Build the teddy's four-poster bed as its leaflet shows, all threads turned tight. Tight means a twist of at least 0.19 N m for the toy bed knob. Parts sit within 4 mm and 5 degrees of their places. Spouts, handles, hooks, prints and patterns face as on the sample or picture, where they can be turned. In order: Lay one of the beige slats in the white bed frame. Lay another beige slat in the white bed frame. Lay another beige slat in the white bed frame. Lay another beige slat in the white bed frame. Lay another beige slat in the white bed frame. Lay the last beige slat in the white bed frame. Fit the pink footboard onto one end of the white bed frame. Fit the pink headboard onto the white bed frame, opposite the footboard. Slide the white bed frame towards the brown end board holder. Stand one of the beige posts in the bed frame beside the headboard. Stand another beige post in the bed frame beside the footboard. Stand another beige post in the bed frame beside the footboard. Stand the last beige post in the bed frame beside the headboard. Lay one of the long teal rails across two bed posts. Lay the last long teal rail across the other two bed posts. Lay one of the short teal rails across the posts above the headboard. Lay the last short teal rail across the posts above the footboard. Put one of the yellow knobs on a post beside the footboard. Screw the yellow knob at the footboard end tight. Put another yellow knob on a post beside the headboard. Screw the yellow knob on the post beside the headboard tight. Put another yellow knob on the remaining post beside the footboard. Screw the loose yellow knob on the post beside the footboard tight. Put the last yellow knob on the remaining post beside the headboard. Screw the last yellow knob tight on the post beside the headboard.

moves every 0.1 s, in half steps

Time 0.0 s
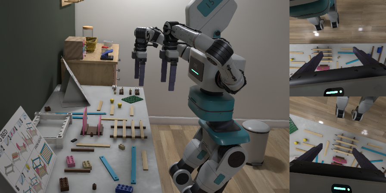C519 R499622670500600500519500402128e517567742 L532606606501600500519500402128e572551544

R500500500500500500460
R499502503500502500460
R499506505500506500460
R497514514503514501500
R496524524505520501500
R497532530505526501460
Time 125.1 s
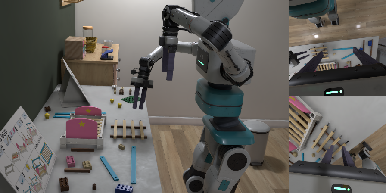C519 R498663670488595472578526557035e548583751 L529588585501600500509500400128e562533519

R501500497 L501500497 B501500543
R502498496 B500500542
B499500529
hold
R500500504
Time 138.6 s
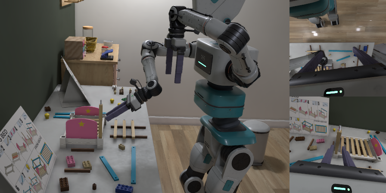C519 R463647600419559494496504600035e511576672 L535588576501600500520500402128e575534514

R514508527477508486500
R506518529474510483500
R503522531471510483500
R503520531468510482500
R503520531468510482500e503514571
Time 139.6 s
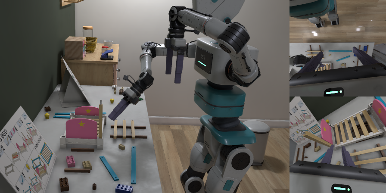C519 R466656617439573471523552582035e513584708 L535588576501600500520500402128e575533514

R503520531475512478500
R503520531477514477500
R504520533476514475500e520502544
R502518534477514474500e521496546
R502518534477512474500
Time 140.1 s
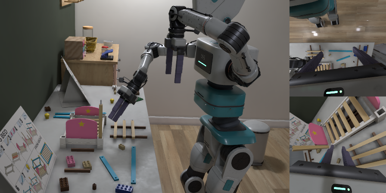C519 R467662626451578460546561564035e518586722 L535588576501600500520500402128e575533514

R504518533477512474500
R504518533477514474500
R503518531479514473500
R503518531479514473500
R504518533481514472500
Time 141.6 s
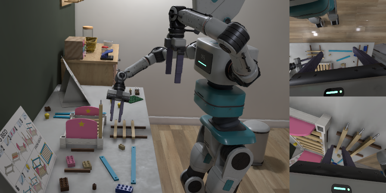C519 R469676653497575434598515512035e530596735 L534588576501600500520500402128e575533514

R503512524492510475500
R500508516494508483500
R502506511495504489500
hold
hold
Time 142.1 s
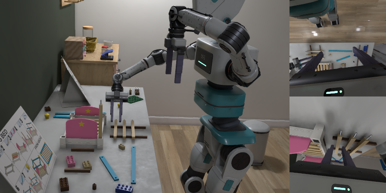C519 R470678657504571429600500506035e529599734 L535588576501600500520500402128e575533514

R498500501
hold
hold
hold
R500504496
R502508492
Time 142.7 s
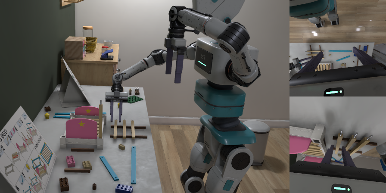C519 R470678656504571430600500506035e529599733 L535588576501600500520500402128e575533514

R501514486
R500520481
R501522478
R502520480
R501518483
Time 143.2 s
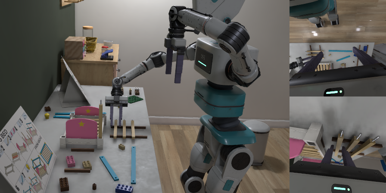C519 R470683651504571430600500506035e528602730 L535588576501600500520500402128e575533514

R501514486
R500510488
R500506496
hold
R500500500
R500500500501500497465
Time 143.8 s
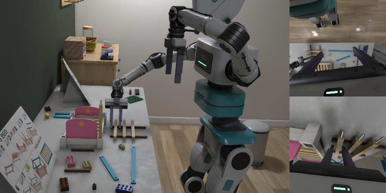C519 R470685649504571430600500506035e527603728 L535588576501600500520500402128e575533514

hold
R499500498500500500500
hold
hold
hold
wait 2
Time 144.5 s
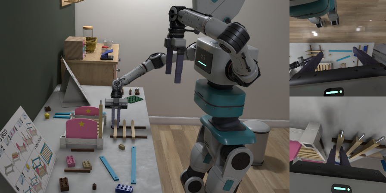C519 R470685649504571430600500506015e527603728 L535588576501600500520500402128e575533514

R500494500
R500484500
R500470500501500502500
R497458499502500503500
R492450498502496508500
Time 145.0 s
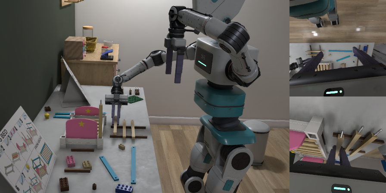C519 R470679649503572430600501506015e527600730 L534588576501600500520500402128e575533514

R485448495504492514500
R478450490509488523500
R473452486512486528500
R468452486514484531500
R468452486512484532500e489462497
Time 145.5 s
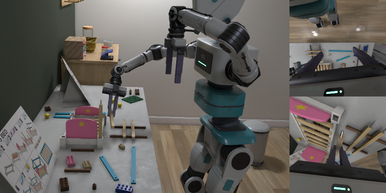C519 R463665646493578438595524520015e525591731 L535588576501600500520500402128e575533514

R468452486512484532500
R468454486512484532500
R467452485512484532500
R467452485514484531500
R468452486516486530500
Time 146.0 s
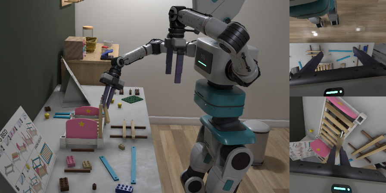C519 R455653643479581445582545536015e523582730 L534588576501600500520500402128e575533514

R468452486516484530500
R467452487518484529500
R468456489519484528500
R465462496521484527500
R461470505523482526500
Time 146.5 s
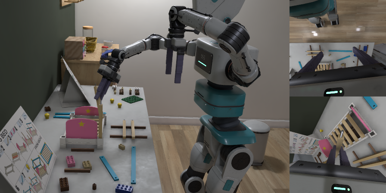C519 R445640640463582456558557558015e520575725 L535588576501600500520500402128e575533514

R454482516524482525500
R450492526524484525500
R448496529524484525500
R445498533524484525500
R445500533525484522500
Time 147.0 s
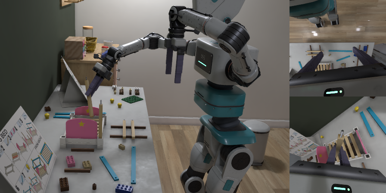C519 R431638647451581469534551579015e517573721 L535588576501600500520500402128e575533514

R445500533529484520500
R447498532530484519500e489490474
R447498532530484519500e488490472
R445496533529484520500
R448498534529486517500
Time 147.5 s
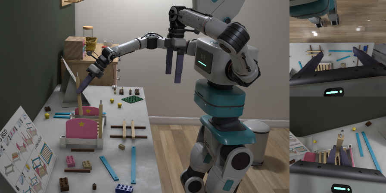C519 R416638656440578483513531594015e515571714 L535588576501600500520500402128e575533514

R450500533529486517500
R450498533529484517500
R462500537529486517500
R474504539528488516500
R486512532523490512500
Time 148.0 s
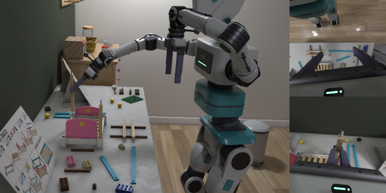C519 R406638666431572495498505600015e513572710 L535588576501600500519500402128e575533514

R497518525516492507500
R501518513
R501516506503500501500
hold
hold
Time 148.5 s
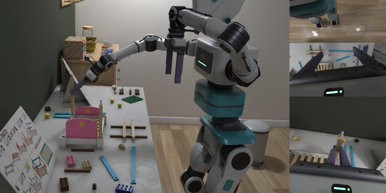C519 R406642668429571497496500600015e513574711 L535588576501600500520500402128e575533514

R500500500
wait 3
R500502500
R498504501500498500500
R497506499
R497506499
R499508498
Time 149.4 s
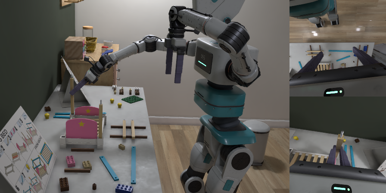C519 R405644668429571496495500600015e513575711 L534588576501600500520500402128e575533514

R500510500
R500516500
R500518500
R501522502
R499524503
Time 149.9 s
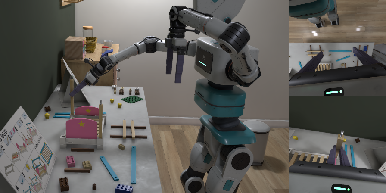C519 R405646668429570496495500600015e513576710 L535588576500600500519500402128e575533514

R499522503
hold
hold
R498538501
R498556501
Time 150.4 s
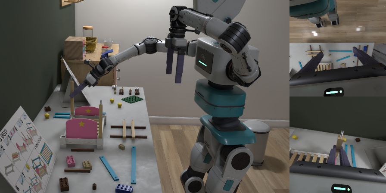C519 R405647668429570496495500600015e513577710 L535588576500600500519500402128e575533514

R497558502
R494548501
R494534501
R497524502
R502514503
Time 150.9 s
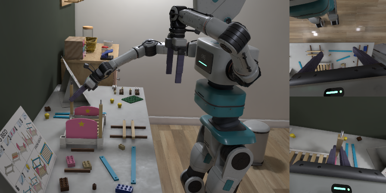C519 R405653668429570496495500600015e512581708 L535588576500600500520500402128e575533514

R504506502e499494503
R504504502e501490502
hold
R504504502
hold
R503504501501500497523
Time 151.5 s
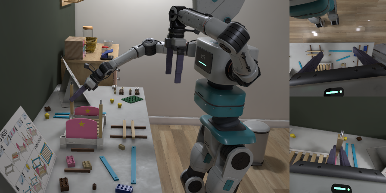C519 R405653668429570496495500600015e512579708 L535588576501600500520500402128e575533514

hold
hold
hold
R500498500500500500500
R500498500
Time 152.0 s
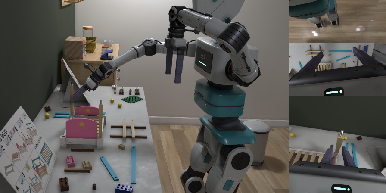C519 R405654668429571496495500600038e512579708 L535588576501600500520500402128e575533514

hold
hold
R504494500
R512488500
R523476503
R534468503500500500497
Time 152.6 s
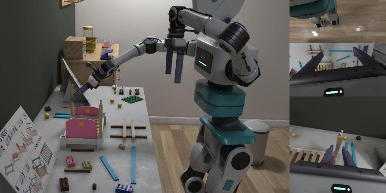C519 R408651669429570496495500600038e513577712 L534588576501600500520500402128e575533514

R545466501495502496500
R548470499490504495500
R552480497482508490500
R553492496477512486500
R552498494472514484500
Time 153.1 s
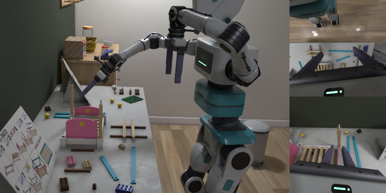C519 R423644668434575490503515599035e518572723 L535588576501600500520500402128e575533514

R553502491471516483500e520492532
R554504493471516483500
R553502491471514483500
R553502491469514484500
R553502491469516484500
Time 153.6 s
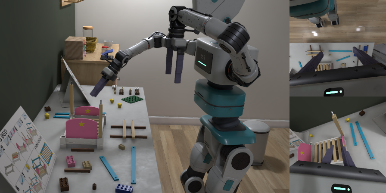C519 R436644666443579479519538591035e525572733 L535588576501600500520500402128e575533514

R553506491470516481500
R551510492471516480500
R549516492475516478500
R547520493477516477500
R545526494477516477500
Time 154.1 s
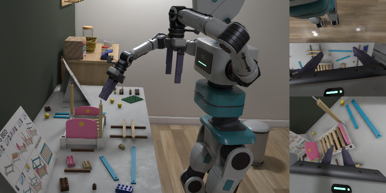C519 R451648664455582465543554572035e531575740 L535588576501600500520500402128e575533514

R545530494477516477500
R544532495478516476500
R543532493477516474500e512508512
R544532492477516474500
R545530494478516476500
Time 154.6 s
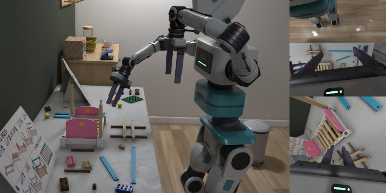C519 R463657662468582453566555552035e534578744 L534588576501600500520500402128e575533514

R545530494480516475500
R544530495481516472500
R544530495482516471500
R544530495484516470500
R545530494486516469500
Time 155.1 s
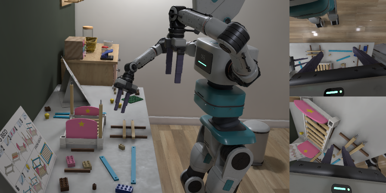C519 R475665661482580443586541531035e538583747 L535588576501600500520500402128e575533514

R545530494486516469500
R545530494486516469500
R545530496488514468500
R545528496488514468500
R543528493487514471500
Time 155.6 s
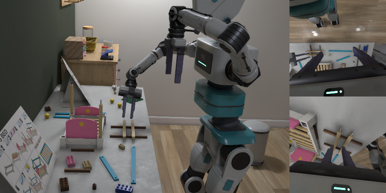C519 R487673659497576435598516514035e539587747 L534588576501600500520500402128e575533514

R539526495488514472500
R533522496490512476500
R524514497494508483500
R515508498497504490500
R506504499498502497500
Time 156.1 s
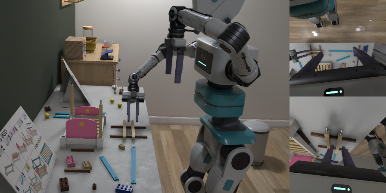C519 R494677658503571430600501506035e541590747 L535588576501600500520500402128e575533514

hold
hold
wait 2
R501504497
R500508493499500498500
R501516486
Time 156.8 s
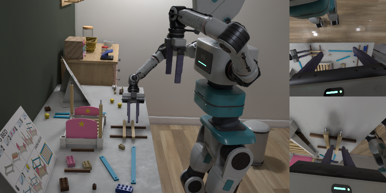C519 R494679657504571430600500505035e540591747 L535588576501600500520500402128e575533514

R501520478
R502522476
R501520478
R501518483
R501514486
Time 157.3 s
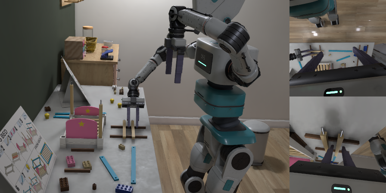C519 R494684652504571429600500506035e537595743 L535588576501600500520500402128e575533514

R501510490
R500506496
R501504497
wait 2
R500500500500500500465
hold
